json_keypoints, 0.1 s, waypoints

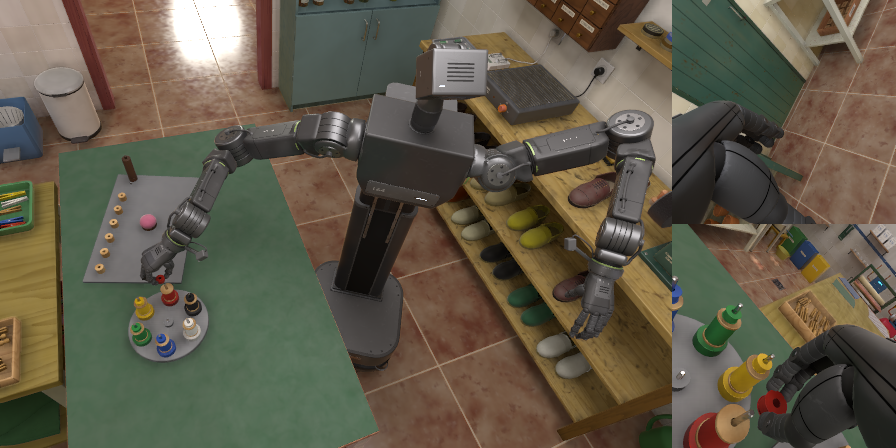R 431 -574 130, 7 -9 -99, 70 -71 12, 16, tips 13 22 104, 20 50 106, 6 51 105, -8 34 50, -18 34 45. L 394 410 333, 0 0 -100, -100 0 0, 81, tips 13 10 103, 18 -89 104, 3 -90 105, -11 -90 102, -24 -88 86. Base. Camera 920 -145 1156, -61 -1 -79, -18 98 12
{"right": {"points": [422.7, -563.3, 249.5, 418.8, -561.7, 128.3, 443.6, -586.9, 132.4], "thumb": [12.8, 22.2, 104.2], "index": [19.9, 50.2, 105.6], "middle": [5.8, 50.6, 105.1], "ring": [-8.4, 34.3, 50.1], "little": [-18.2, 34.2, 44.8]}, "left": {"points": [393.9, 410.2, 452.9, 343.3, 410.2, 333.0, 443.9, 410.2, 332.7], "thumb": [12.6, 10.4, 103.3], "index": [17.7, -89.1, 104.2], "middle": [3.3, -89.5, 105.2], "ring": [-10.6, -90.1, 102.1], "little": [-23.7, -87.9, 85.7]}, "base": [0.0, 0.0, 0.000]}

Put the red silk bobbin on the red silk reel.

{"right": {"points": [423.5, -562.7, 249.2, 425.3, -565.6, 128.8, 440.0, -580.6, 131.3], "thumb": [12.9, 29.1, 102.8], "index": [19.2, 46.9, 104.7], "middle": [5.6, 47.3, 103.9], "ring": [-8.5, 33.6, 50.9], "little": [-17.7, 33.2, 46.0]}, "left": {"points": [392.7, 409.6, 453.5, 342.2, 409.5, 333.6, 442.8, 409.5, 333.5]}, "base": [-0.4, -0.1, 0.000]}
